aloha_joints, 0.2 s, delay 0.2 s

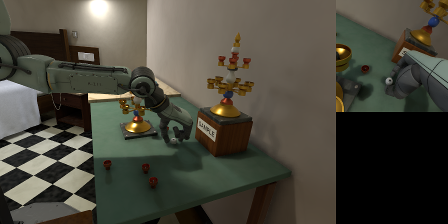R joints -5 2 85 14 -51 -8, 579 109 22, -3 17 -99, 98 17 0, 18, tips 19 30 148, 20 82 150, 8 52 90, -13 48 79. Torso joints 665. Base. Camera 493 -496 366, 9 93 -37, 100 -8 5
[-0.079, 0.031, 1.489, 0.250, -0.894, -0.131, 0.16, 0.019, 0.030, 0.148, 0.020, 0.082, 0.150, 0.008, 0.052, 0.090, -0.013, 0.048, 0.079, 0.665, 0.000, 0.000, 0.000]

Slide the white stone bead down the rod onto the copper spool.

[-0.080, 0.032, 1.479, 0.251, -0.883, -0.132, 0.08, 0.019, 0.035, 0.148, 0.021, 0.073, 0.150, 0.008, 0.053, 0.089, -0.013, 0.048, 0.079, 0.665, 0.000, 0.000, 0.000]
